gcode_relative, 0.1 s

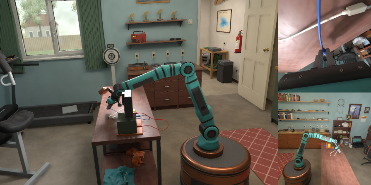R 901 -102 45, 45 -40 -80, 67 75 0, 12. Base. Camera 769 1656 734, -7 -95 -31, -99 9 -5

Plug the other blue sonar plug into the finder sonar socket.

G91 G1 X-15.8 Y8.0 Z12.4 A2.0 B-1.5 C1.2 S0.5
